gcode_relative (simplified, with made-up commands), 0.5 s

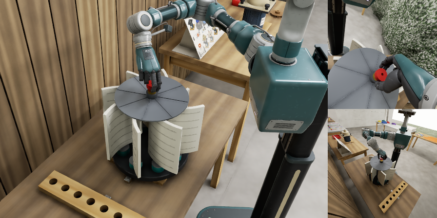R 442 -138 1072, 0 0 -100, -35 94 0, 44, tips 15 17 125, 24 76 126, 6 76 126, -10 40 66, -22 39 60. Base. Camera 416 863 1801, -2 -76 -64, -100 -1 4

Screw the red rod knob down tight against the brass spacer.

G91 G1 X-0.8 Y0.0 Z0.2 A0.1 B0.1 C44.8 S43.8
